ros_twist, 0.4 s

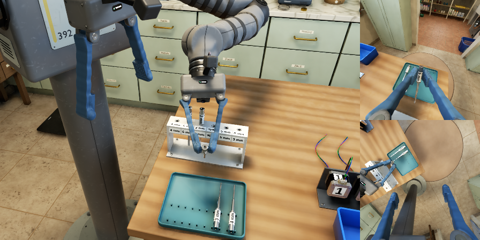R 400 -115 326, 0 0 -100, 19 -98 0, 124. L 472 34 152, 56 -56 -61, -74 -67 -5, 11. Camera 777 -346 590, -56 56 -60, 71 70 -1

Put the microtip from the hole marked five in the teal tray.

right_twist: {linear: {x: 0.000, y: 0.000, z: 0.000}, angular: {x: 0.00, y: 0.00, z: 0.00}}
right_gripper: {position: 0.124}
left_twist: {linear: {x: 0.019, y: -0.060, z: -0.062}, angular: {x: 0.53, y: 0.46, z: -0.10}}
left_gripper: {position: 0.000}
